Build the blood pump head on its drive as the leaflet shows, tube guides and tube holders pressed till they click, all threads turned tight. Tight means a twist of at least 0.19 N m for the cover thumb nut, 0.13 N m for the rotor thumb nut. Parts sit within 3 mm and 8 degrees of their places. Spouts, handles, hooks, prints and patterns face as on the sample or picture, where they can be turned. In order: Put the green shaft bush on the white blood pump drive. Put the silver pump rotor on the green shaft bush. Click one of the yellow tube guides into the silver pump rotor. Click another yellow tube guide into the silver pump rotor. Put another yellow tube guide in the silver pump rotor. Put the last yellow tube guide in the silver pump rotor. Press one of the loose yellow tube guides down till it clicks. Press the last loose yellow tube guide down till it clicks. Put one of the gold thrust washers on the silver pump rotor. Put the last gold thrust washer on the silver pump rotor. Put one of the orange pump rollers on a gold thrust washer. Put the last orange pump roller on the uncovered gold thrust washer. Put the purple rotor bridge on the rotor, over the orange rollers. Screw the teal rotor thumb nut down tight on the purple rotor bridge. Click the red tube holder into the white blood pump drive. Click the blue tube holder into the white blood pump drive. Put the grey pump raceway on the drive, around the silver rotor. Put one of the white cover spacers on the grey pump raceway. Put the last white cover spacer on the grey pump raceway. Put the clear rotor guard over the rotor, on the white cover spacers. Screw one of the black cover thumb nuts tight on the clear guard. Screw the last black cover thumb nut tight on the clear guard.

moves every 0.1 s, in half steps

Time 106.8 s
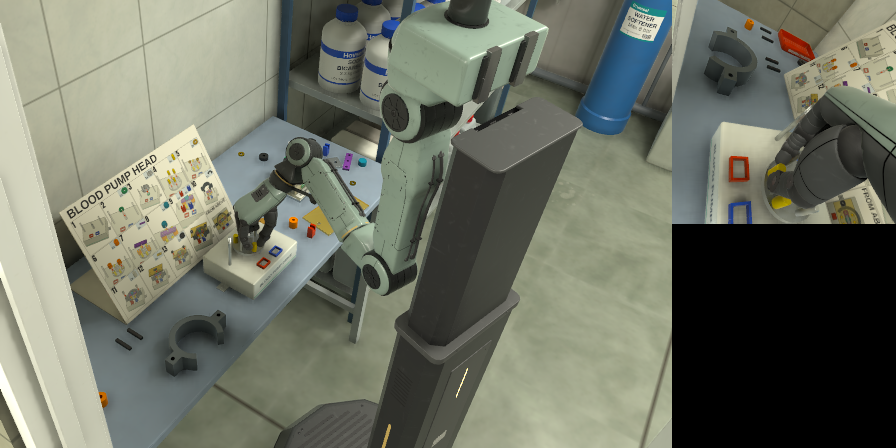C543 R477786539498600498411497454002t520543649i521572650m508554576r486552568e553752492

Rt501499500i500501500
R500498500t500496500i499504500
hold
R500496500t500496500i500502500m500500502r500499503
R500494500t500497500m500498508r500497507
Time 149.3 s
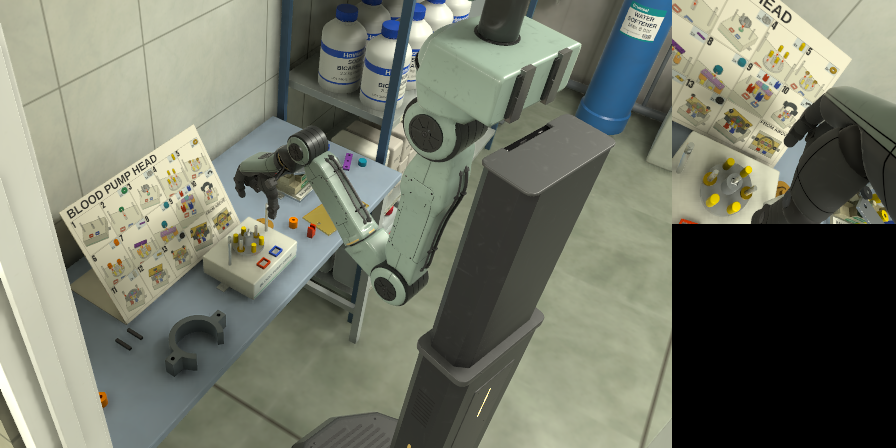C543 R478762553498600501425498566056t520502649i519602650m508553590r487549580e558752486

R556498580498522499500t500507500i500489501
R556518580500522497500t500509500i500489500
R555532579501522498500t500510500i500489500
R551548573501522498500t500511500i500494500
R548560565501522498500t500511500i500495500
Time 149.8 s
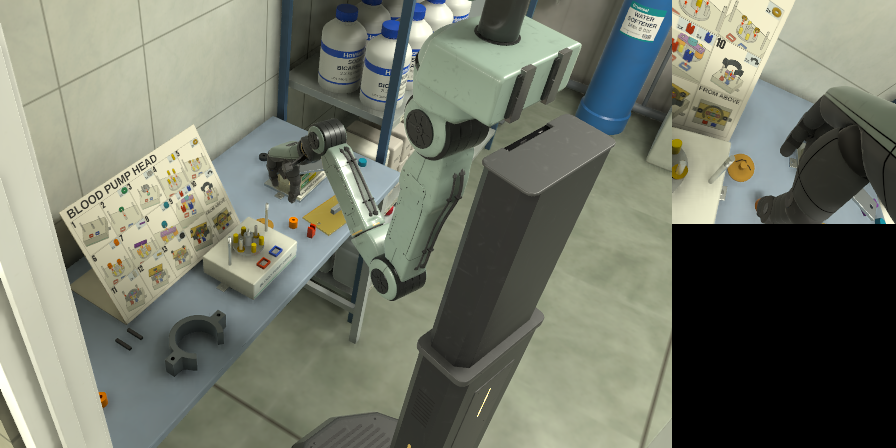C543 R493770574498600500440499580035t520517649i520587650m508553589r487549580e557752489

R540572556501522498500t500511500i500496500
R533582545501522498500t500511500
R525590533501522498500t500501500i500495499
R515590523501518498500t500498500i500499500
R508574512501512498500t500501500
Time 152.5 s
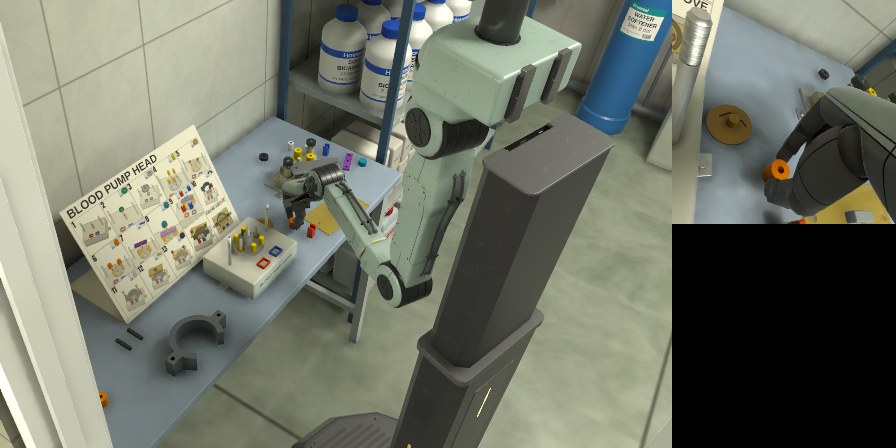C543 R500805584500600500457500590011t520535649i521575651m508552590r487549580e561752484

Rt500502499i500497499m500500499r500500499
Rt500507498i500493497m500500497r500500497
Rt501512497i502488496m500499496r500500496
R500496500t501512497m500500496
R500478500t501512497m500500496r500500497
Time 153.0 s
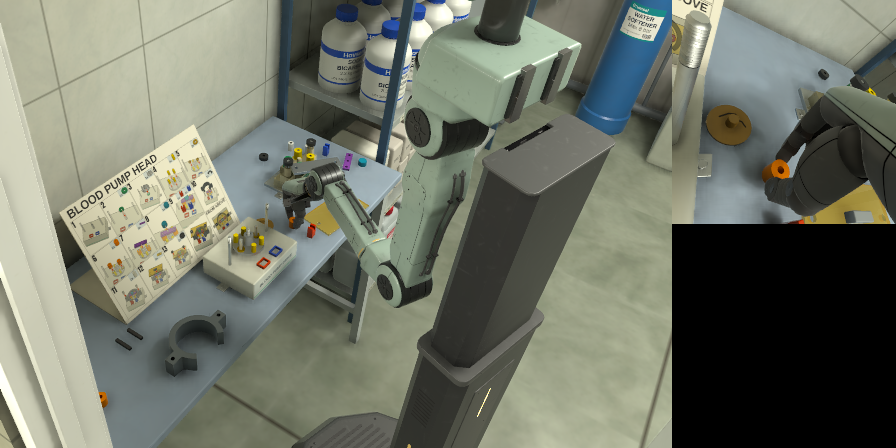C543 R500805584500600500457500590009t520536648i522574650m508552585r487549576e561752484

R500456497500498500500i501489497m500500496r500500497
R501430493500492500500m500500496r500500497
R503410484500484500500m500500496r500500497
R503404471500480500500m500500496r500501497
R502406457500478500500
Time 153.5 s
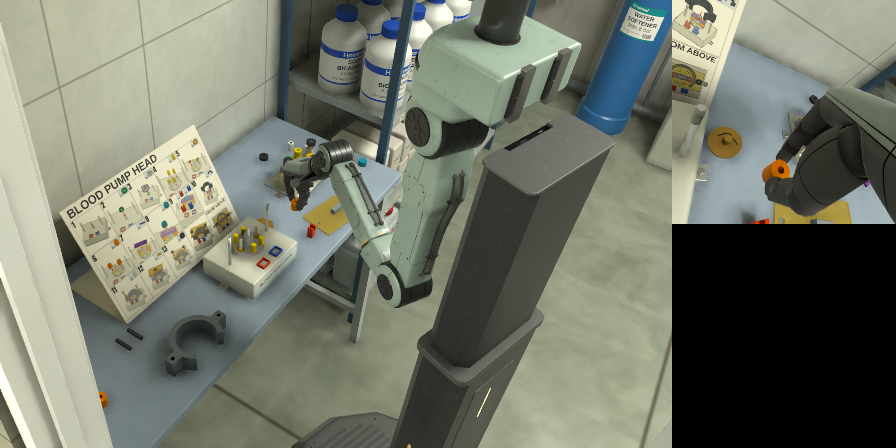C543 R501783579499600501446499584009t520536648i521574650m508553579r487549571e561752484

R496414442500476500500m500501497r500501497
R490426430500476500500
R481442419497476500500
R467456414497476500500m500501499r500502499
R453472412498476499500
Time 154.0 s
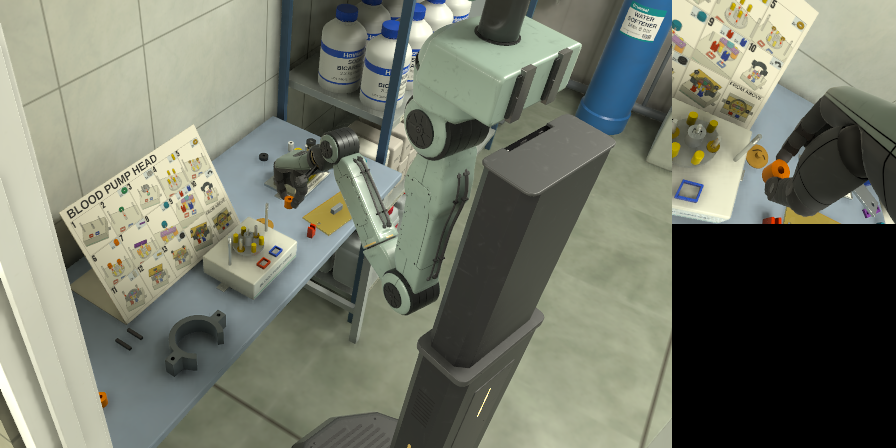C543 R495765558499600502429498570009t520536648i521574650m508554576r487551568e563752480

R439488416497476500500
R427504425499476502500
R420518437499478502500
R417528453499480502500
R421536466499482502500
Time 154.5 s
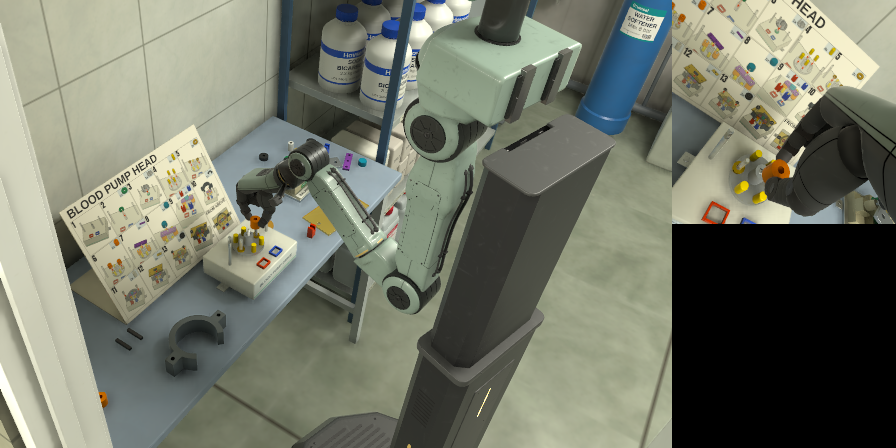C543 R475769541499600502416498554010t520536648i521574650m508554576r487552568e564752481

R446540481497488503500
R471536491
R490522497
hold
hold
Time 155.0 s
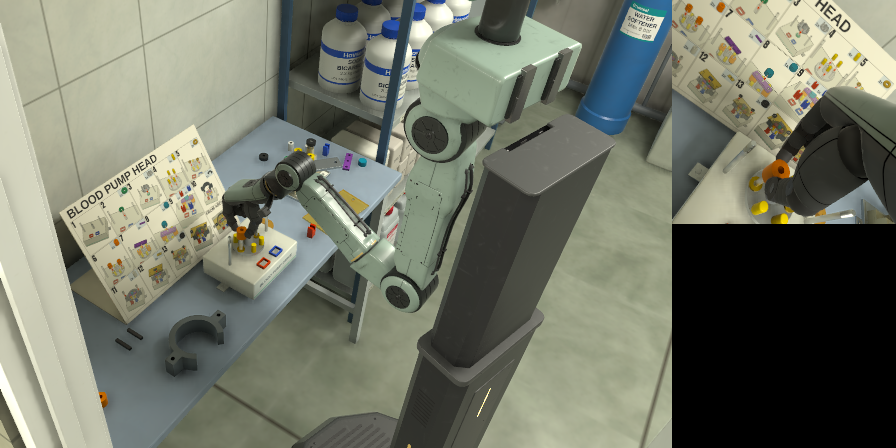C543 R469775539498600501414498551010t520536648i521574650m508554576r487552568e563752482

hold
R497506500500502500500
R497512500
R498512499501502498500
R500510500
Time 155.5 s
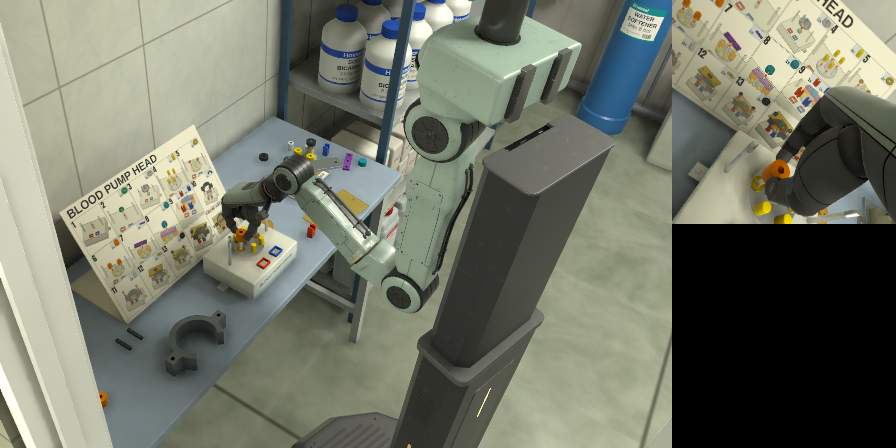C543 R468777539499600501415498552010t520536648i521574650m508554576r487552568e563752482

R500510500
R500510500
hold
hold
hold
R500506500
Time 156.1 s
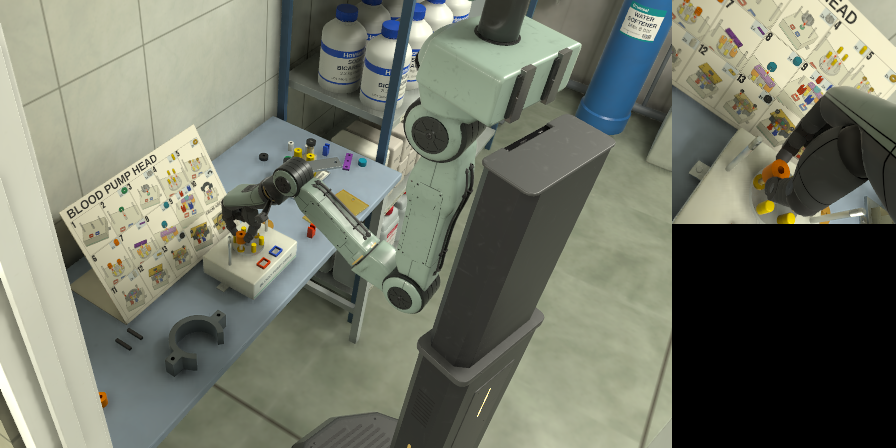C543 R469779539499600501415498552010t520536648i521574650m508554576r487552568e564752481

R500514500
R500516500
R500514500
R500512500
R500510500
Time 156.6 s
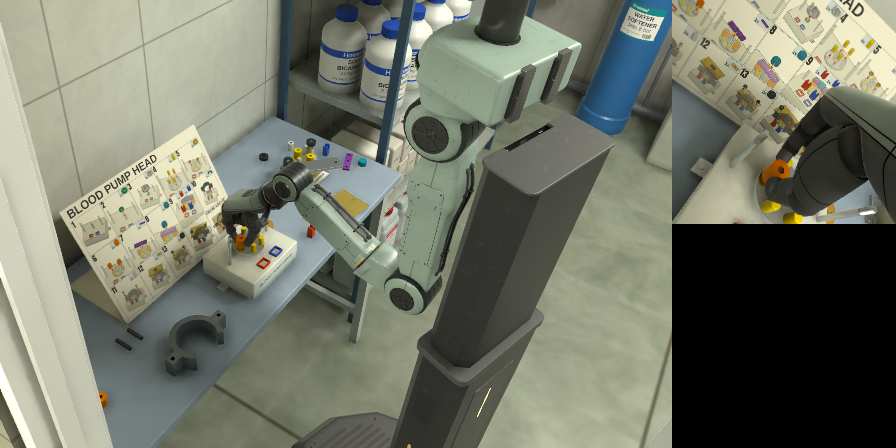C543 R468783539499600501415498552010t520536648i521574650m508554576r487552568e565752481

R500510500
R500510500
hold
hold
hold
R500502500t501506499i501494499
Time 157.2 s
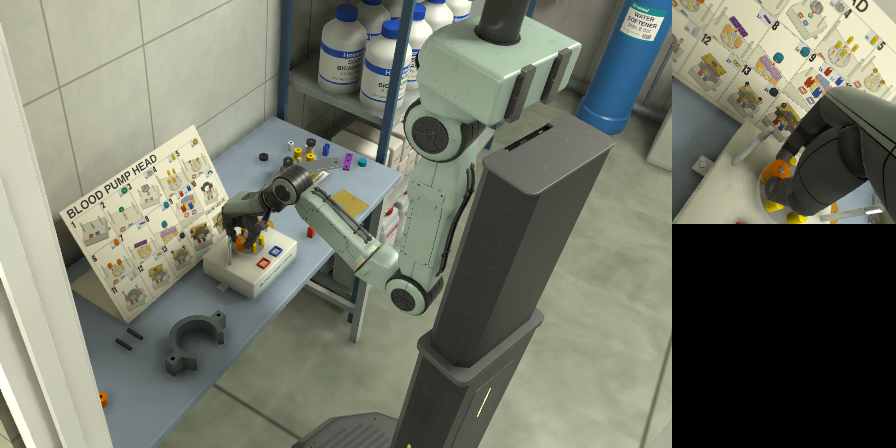C543 R468785539499600501415498552010t520536648i521574650m508554576r487552568e566752480

Rt500501500i500499500
Rt500499500i500501500
R500498500
Rt500499500i500501500
R500496500t500499500
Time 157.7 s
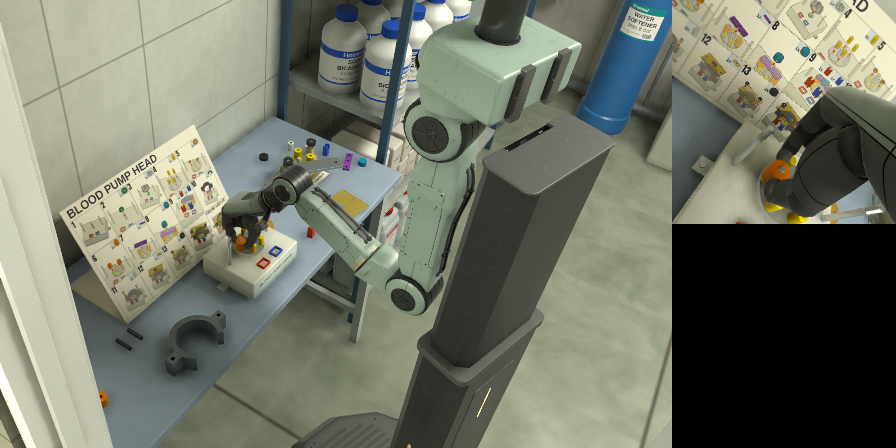C543 R468785539499600501415498552013t520534649i521576650m508554576r487552568e566752480

Rt500495500i499505500m500500501r500500501
R500494500i499506500m500501504r500498505
R498476499t500497500m500498508r500497508
R498454496500498500500m500496507r500497508
R490442484498496499500t500501500m500499507r500499506
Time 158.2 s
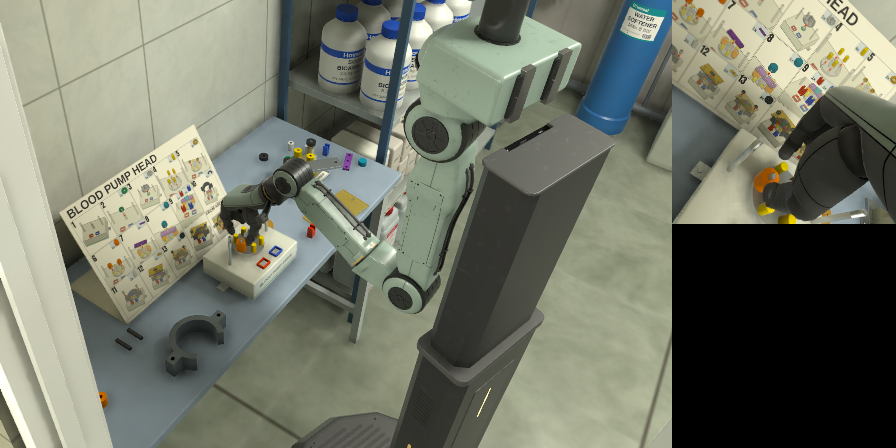C543 R468777538499600501414498551019t520529649i520583650m508551584r487548577e564752481

R480438468498492499500m500500506
R468446448500486500500m500501504r500500502
R456456430500482500500m500500503
R448470418498480499500
R444482410498480499500
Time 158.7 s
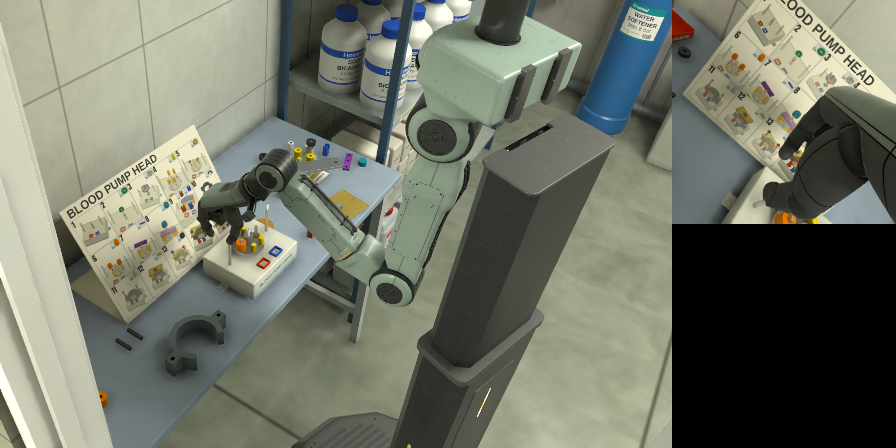C543 R457765520499600501408499538018t520530649i520583650m508552590r487548579e557752485

R443496409498480499500
R443502409497478500500
R441508408497478500500
R443512409499478502500
R443516409499478502500
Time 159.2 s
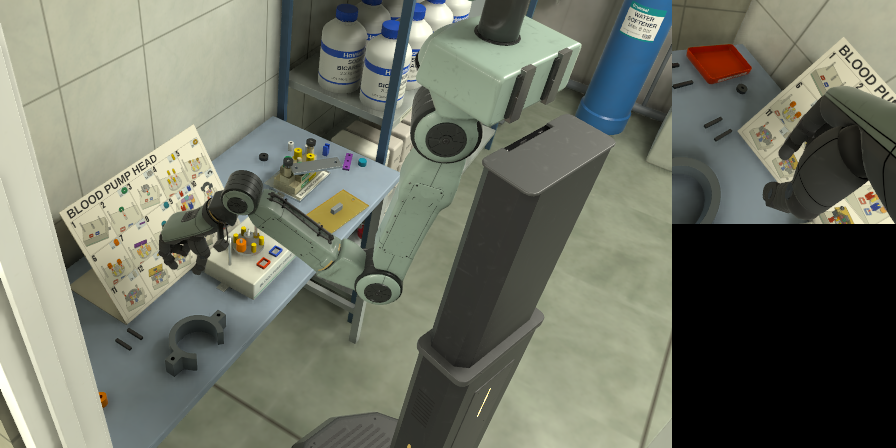C543 R441767495500600501402500518018t520530649i520583650m508552590r487548579e547751485

R444522410497480500500
R444524410497480500500
R444526410499478502500
R445530413499478502500
R445534413499480502500
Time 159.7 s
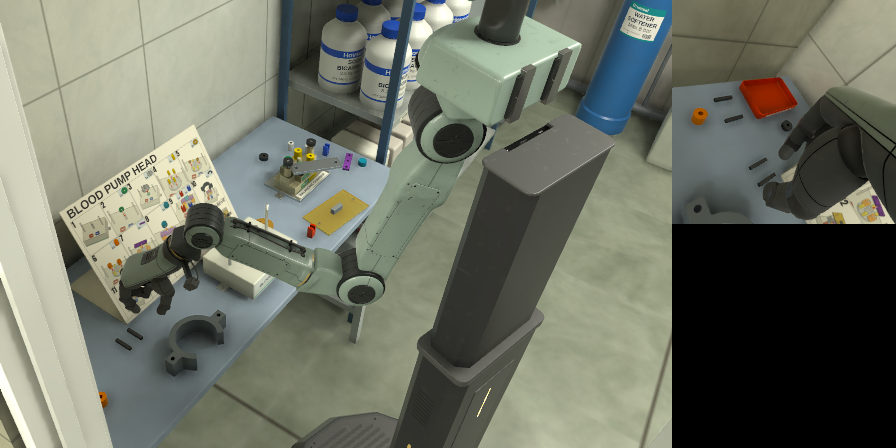C543 R425774469500600501400500498018t520530649i520583650m508552590r487548579e536749482

R445536413499480502500
R446540414499478502500
R448544416499478502500
R450550420497480500500
R453558425497482500500
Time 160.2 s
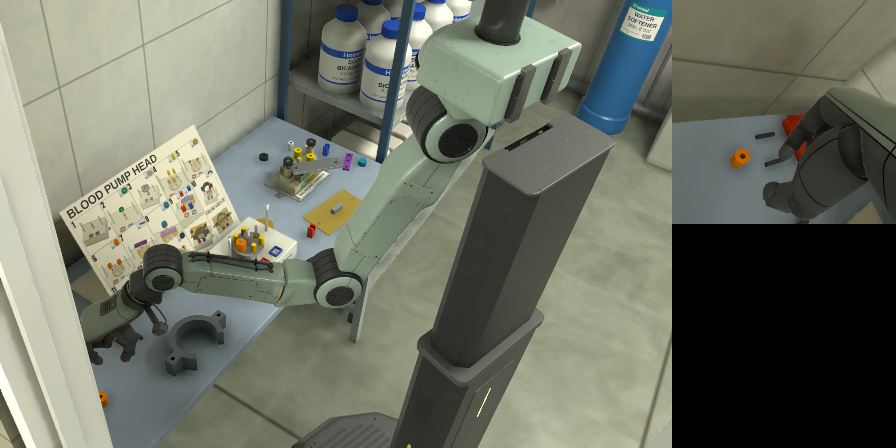C543 R411786446501600501402501479018t520530649i520583650m508552590r487548579e523745475

R458562434497486503500
R473560457497492503500
R488550483
R495528496
R499510502
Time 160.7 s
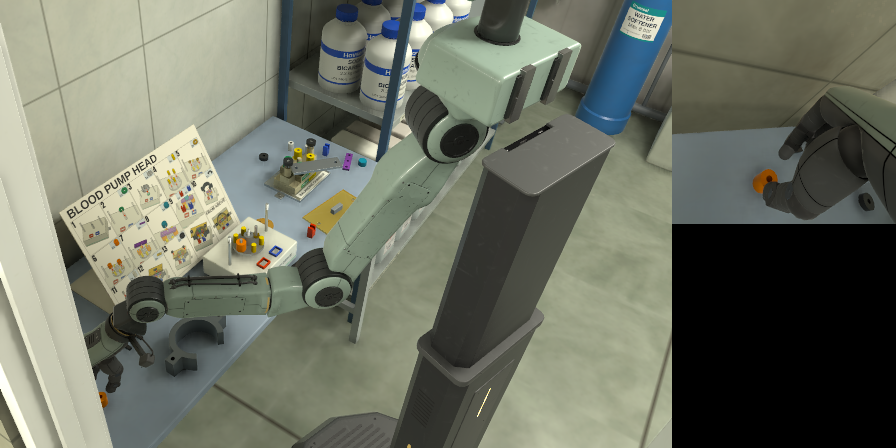C543 R406798437500600500404500473018t520530649i520583650m508552590r487548579e517741472

hold
R502502501
R502502501t500499500i500501499
R502510504
R503518505i500501500
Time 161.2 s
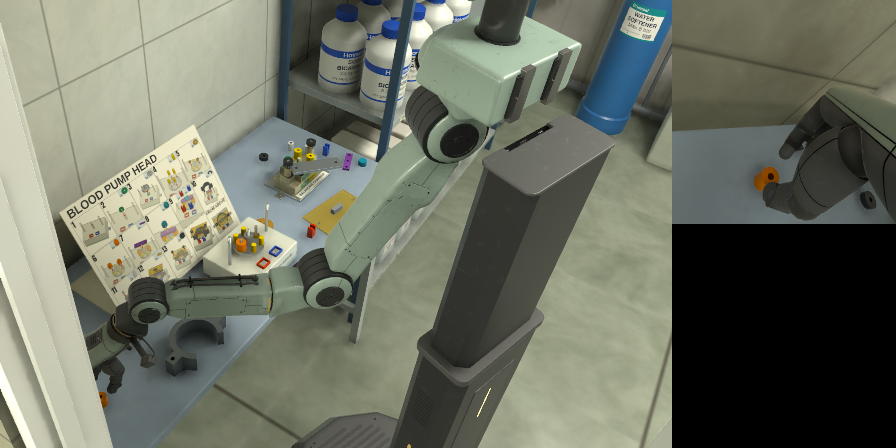C543 R406800438500600500404500474019t520530649i520583650m508552590r487548579e517742472

R503524503t500499500
R500526500
R500522500
R500516500
R500508500
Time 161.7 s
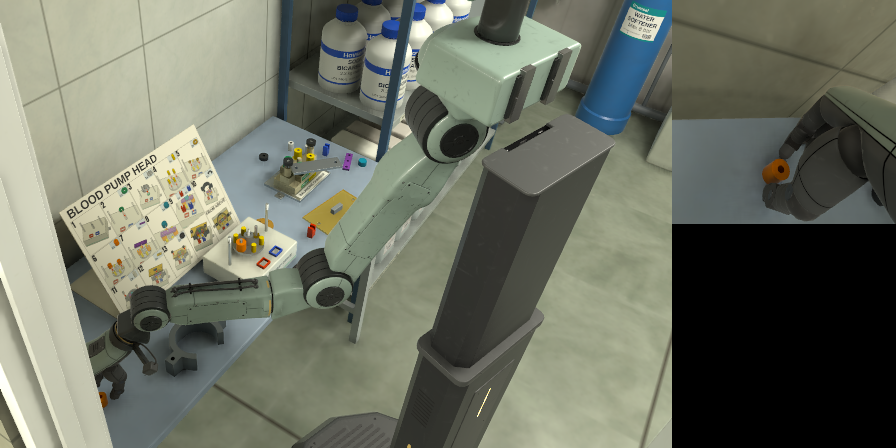C543 R406806438500600500404500474020t520529649i520584650m508552590r487548579e517742472

R500502500
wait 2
Rt500502500i500498500
Rt500505500i500494500
hold
Rt500504500i501494500
Rt500504500i501494500
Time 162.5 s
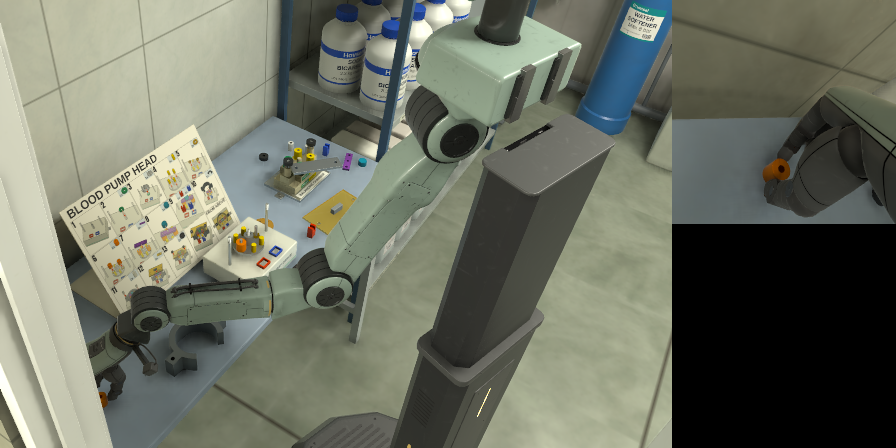C543 R406806438500600500404500474012t520534649i520578650m508552590r487548579e517742472

Rt500504500i501494500
Rt500499500i500498500
Rt500504499i500495498m500500499r500500499
Rt501510497i501491497m500500496r500500497
Rt501514496i502488496r500500496
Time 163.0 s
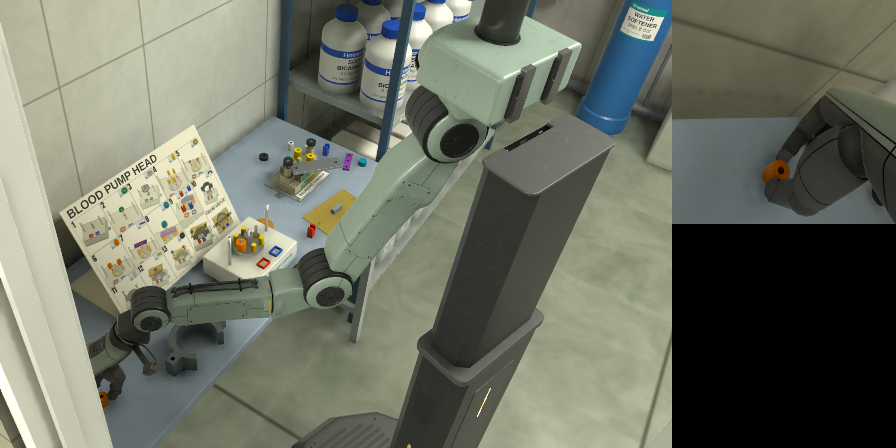C543 R406806438500600500404500474010t519535649i521574650m508552588r487548578e517742472

R500496500i502489497m500500496
R502478501i502488497m500500496r500500497
R505458507t502512497m500500496r500500497
R515442526m500500496r500500497
R526436544m500500496r500501497
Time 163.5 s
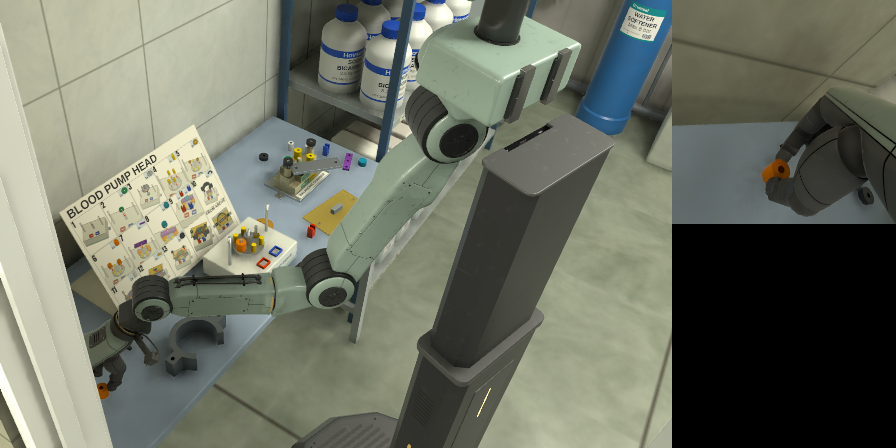C543 R408797441500600500404500474008t519536648i521574650m508552582r487548573e519743474

R537436562m500500496r500501497
R545440571
R549446576m500501497r500501497
R549450579
R549454582501500498500
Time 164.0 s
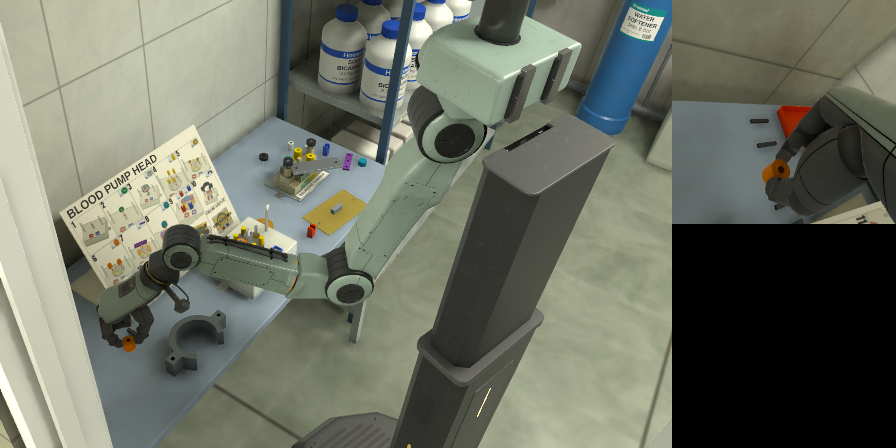C543 R420781460499600500404499474009t519536648i521574650m509553577r487550568e530748481

R551458583m500501499r499502499
R551460583
R549462585
R553466587
R553468587500500500500
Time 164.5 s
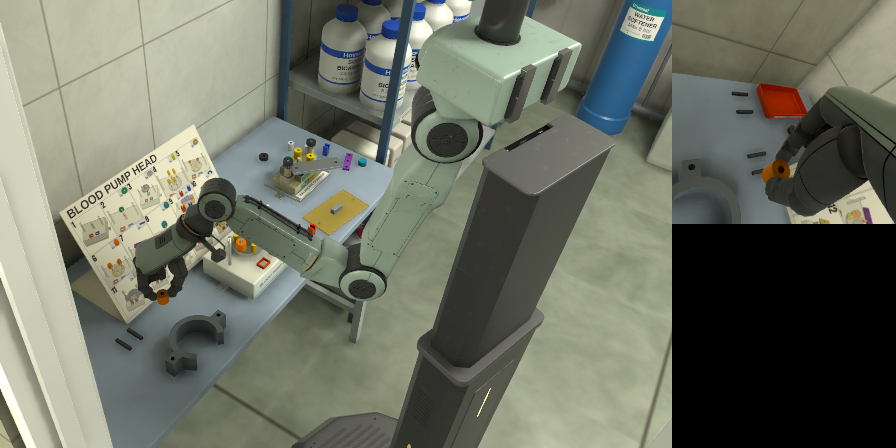C543 R434770483499600500404499473009t519536648i521574650m509554576r486552567e539750486

R553470587
R553470587
R554474589
R554478589501502498500
R554480589
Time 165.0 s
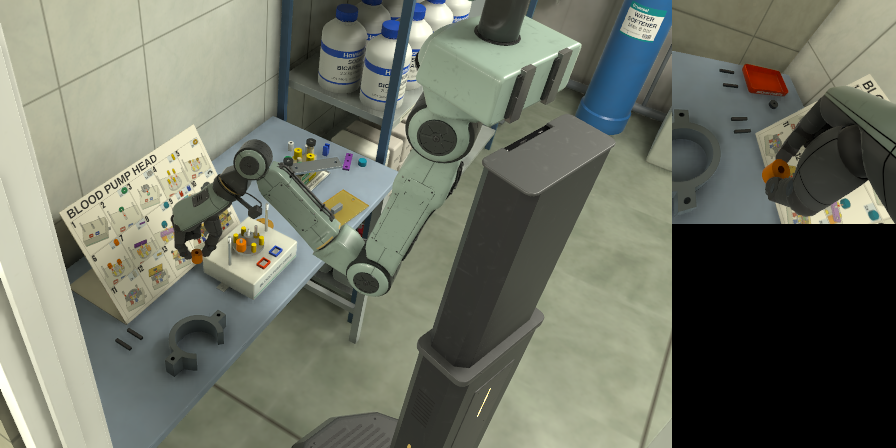C543 R447763505498600499404498474009t519536648i521574650m509554576r486552567e545751491

R554482591
R554486591
R554492591
R554500591
R556506590t503512497
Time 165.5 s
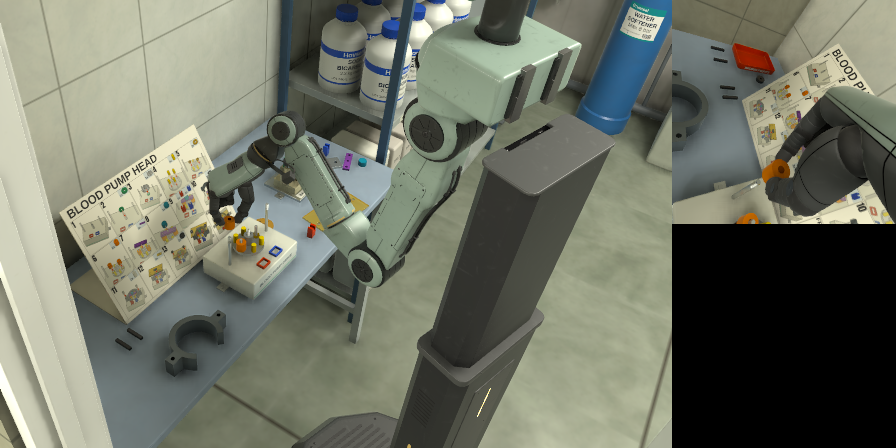C543 R464759532498600500403498474009t519536648i521574650m509554576r486552567e546750497

R551516586
R546530577
R537546562
R526554544500502500500
R515556526
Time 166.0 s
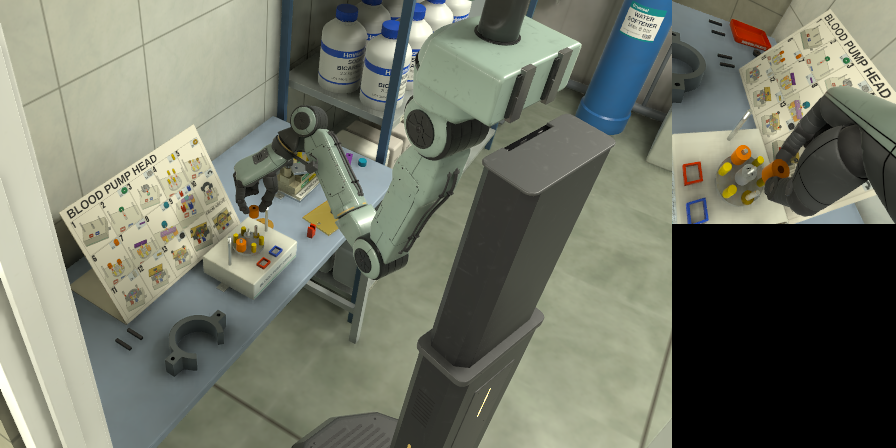C543 R476769551498600499403498475009t520536648i521574650m509554576r486552567e549750501

R507548511
R502528501
hold
hold
hold
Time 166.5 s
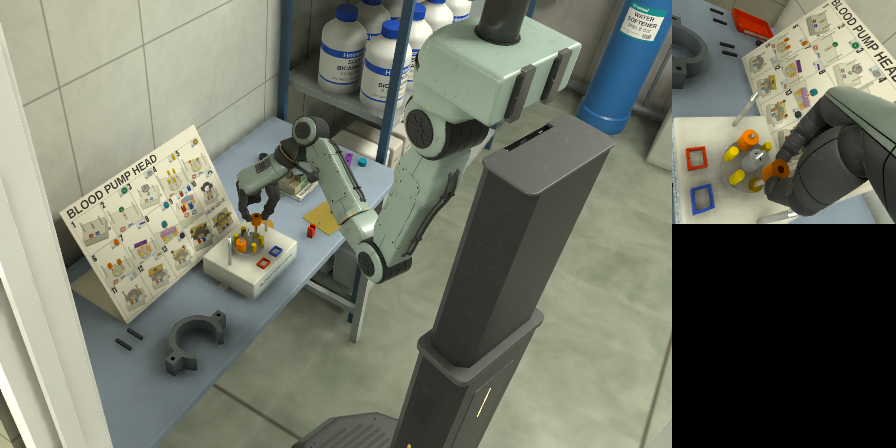C543 R477775552498600499403498475009t520536648i521574650m509554576r486552567e550751499

R499506502
R499510502499498502500
R499512502
R499510502
R500510500
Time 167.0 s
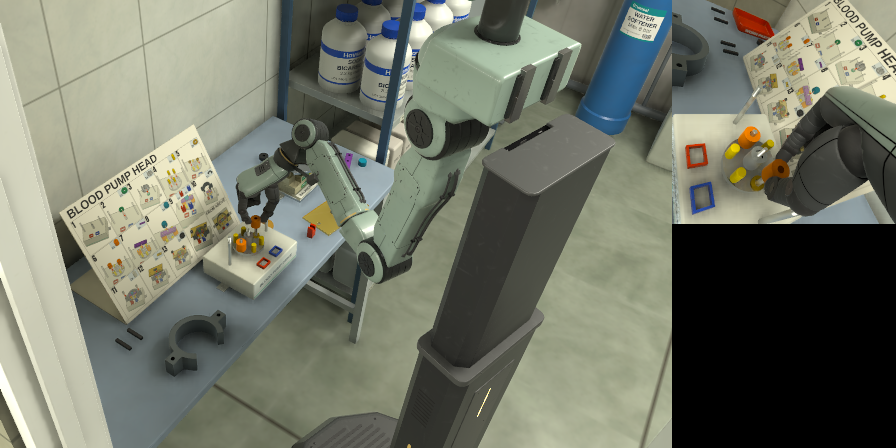C543 R476778553497600499403497474009t520536648i521574650m509554576r486552567e551751499

R501510498
hold
hold
hold
R499502502
R499506502
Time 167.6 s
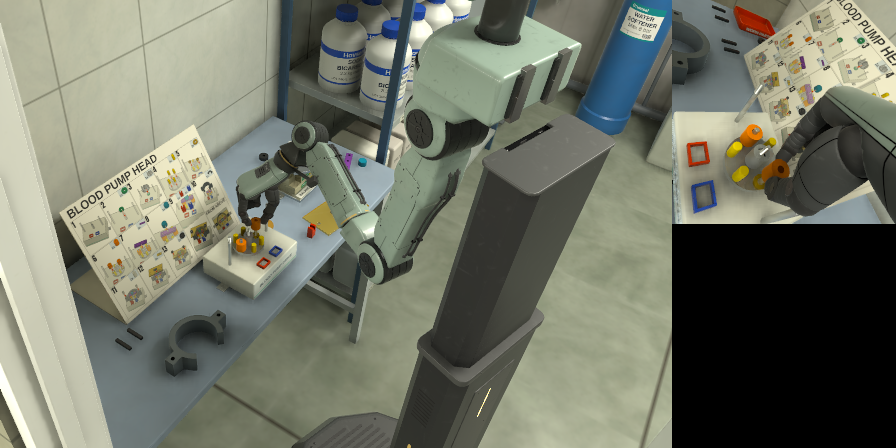C543 R476779553497600499403497474009t520536648i521574650m509554576r486552567e551751499

R500510500
R501514498
R500512500
R500510500
R500510500
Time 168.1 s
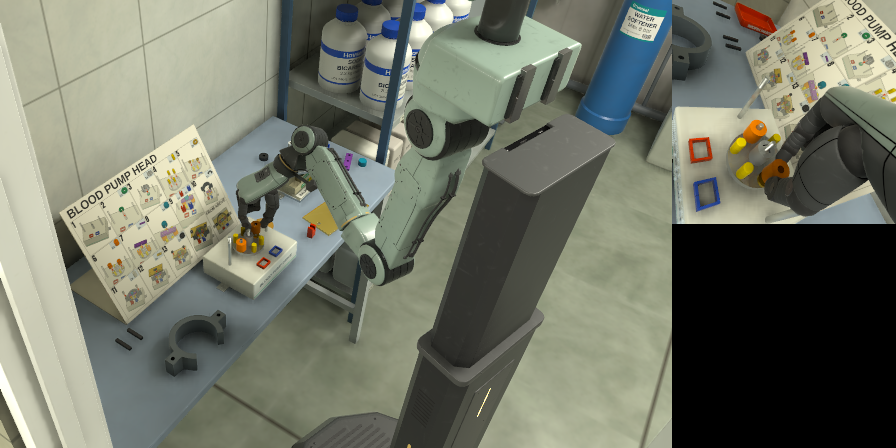C543 R476783553497600499403497474009t520536648i521574650m509554576r486552567e551751498

R500510500
hold
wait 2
R500502500t501506499i501494498
Rt501500500i500499500
Rt500499500i500501500
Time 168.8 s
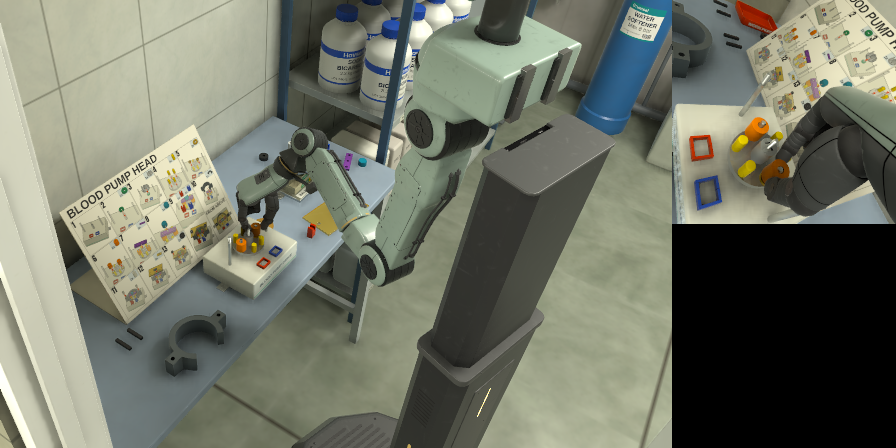C543 R476784553497600499403497474011t520535649i521575650m509554576r486552567e552751497

R500498500
R500496500t500499500i500501500
Ri500501500
R500498500t500495500i499505500m500500501r500500501
R500494500i499506500m500501504r500498505
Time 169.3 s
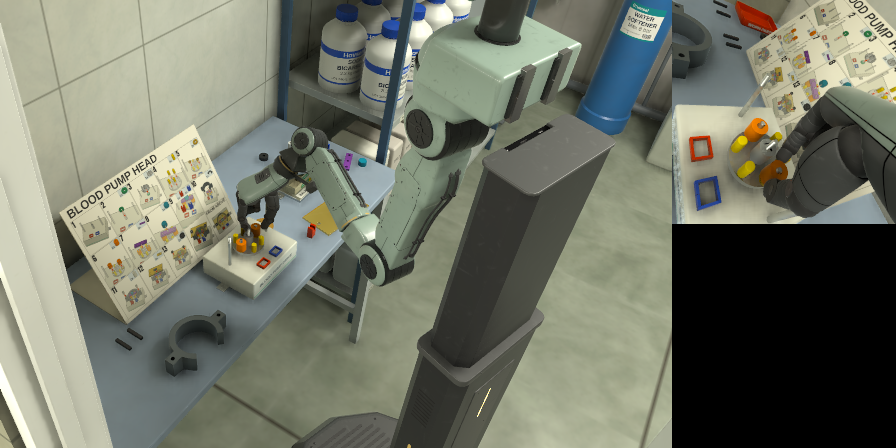C543 R476784553497600499403497474015t520533649i521577651m509554576r486552567e552751498

R500476500t499496500m500498509r500499506
R500456500t499500500m500499506r500499506
R500434500m499497506r501499506
R500422500i500500499m499498505r501498505
R500430500r500498504
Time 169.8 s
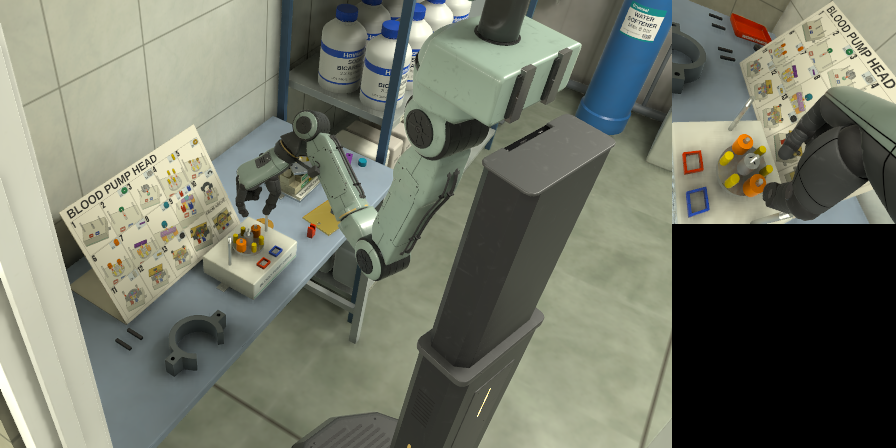C543 R476769553497600499403497474018t519530649i520582650m508551586r487549577e549750501

R500448500m500500503
R500472500m500501502
R500492500r500500501
Rm500501501
hold
